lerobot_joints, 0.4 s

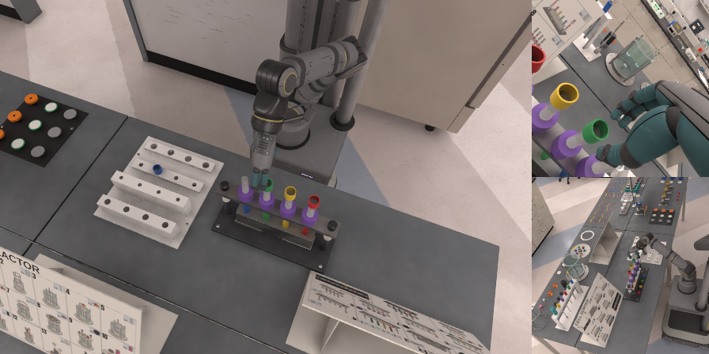R joints 82 -33 55 87 44 76 -26, 444 59 280, 2 -1 -100, 100 9 2, 33, tips 12 16 105, 20 62 106, 5 62 105. Torso joints 377. Base. Camera 830 205 990, -47 -17 -86, -38 93 2
{"j1.pos": 82.4, "j2.pos": -32.6, "j3.pos": 54.6, "j4.pos": 87.2, "j5.pos": 44.4, "j6.pos": 76.3, "j7.pos": -26.0, "grip.pos": 41, "thumb_x.pos": 12.1, "thumb_y.pos": 16.3, "thumb_z.pos": 104.9, "index_x.pos": 19.8, "index_y.pos": 61.9, "index_z.pos": 105.5, "middle_x.pos": 4.9, "middle_y.pos": 61.9, "middle_z.pos": 105.4, "t1.pos": 376.6, "forward.pos": 0.0, "left.pos": 0.0, "turn_left.pos": 0.0}

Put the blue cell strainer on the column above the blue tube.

{"j1.pos": 86.8, "j2.pos": -30.2, "j3.pos": 49.8, "j4.pos": 94.6, "j5.pos": 42.9, "j6.pos": 72.6, "j7.pos": -32.8, "grip.pos": 59, "thumb_x.pos": 12.1, "thumb_y.pos": 9.1, "thumb_z.pos": 104.9, "index_x.pos": 19.8, "index_y.pos": 69.5, "index_z.pos": 105.5, "middle_x.pos": 4.9, "middle_y.pos": 69.6, "middle_z.pos": 105.4, "t1.pos": 377.0, "forward.pos": 0.0, "left.pos": 0.1, "turn_left.pos": 0.0}
